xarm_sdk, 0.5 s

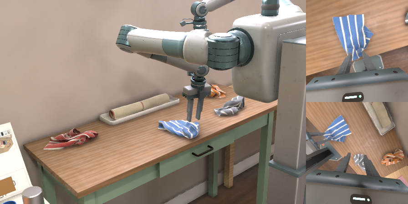R 554 -160 1168, -1 0 -100, 71 -71 0, 51. L 404 39 951, 16 0 -99, -18 -98 -3, 40. Base. Camera -717 1181 1622, 73 -59 -34, -64 -77 -4
right.set_servo_cartesian([554.0, -160.2, 1167.7, -179.9, 0.4, 44.9])
right.set_gripper_position(341)
left.set_servo_cartesian([404.2, 38.7, 951.1, -178.5, -9.3, -10.5])
left.set_gripper_position(266)
base.move(0.0, 0.0, 0.0)

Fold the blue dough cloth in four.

right.set_servo_cartesian([554.2, -160.1, 1167.6, -180.0, 0.5, 44.9])
left.set_servo_cartesian([486.6, 14.4, 966.6, -179.3, -3.7, -8.4])
